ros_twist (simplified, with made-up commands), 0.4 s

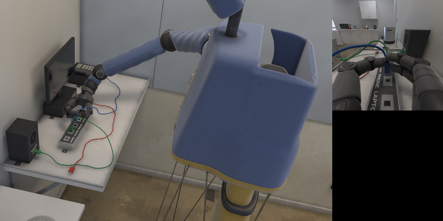R 725 -214 105, -11 99 -10, 99 10 -6, 3, tips 0 -16 158, 15 3 159, -15 15 160. Base. Camera 25 1228 1289, 14 -81 -57, -96 -25 13

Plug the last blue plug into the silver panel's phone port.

twist: {linear: {x: 0.000, y: 0.000, z: 0.000}, angular: {x: 0.01, y: 0.01, z: -0.01}}
gripper: {position: 0.000}
thumb: {thumb_x: 0.000, thumb_y: -0.014, thumb_z: 0.012}
index: {index_x: 0.000, index_y: 0.011, index_z: 0.009}
middle: {middle_x: 0.000, middle_y: 0.010, middle_z: 0.008}
cmd_vel: {linear: {x: 0.000, y: 0.000}, angular: {z: 0.000}}
